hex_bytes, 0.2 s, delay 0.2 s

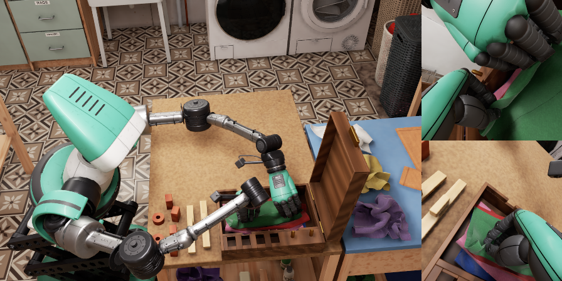R 51 1120 804, -3 98 -18, -6 18 98, 0, tips 14 46 122, 22 56 126, 3 48 125, -12 47 122, -28 49 110. L 185 1124 826, 31 94 -15, 0 16 99, 0, tips 14 -37 125, 19 -50 125, 4 -49 126, -12 -47 122, -27 -49 109. Base. Camera 1171, -3 70 72, 100 4 0

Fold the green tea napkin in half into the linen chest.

8078097BC7E88037FFFFF8008008008008008008008008008008008008008008007EE8077CC7D47F7802FFF800800800800800800800800800800800800800800800800800800
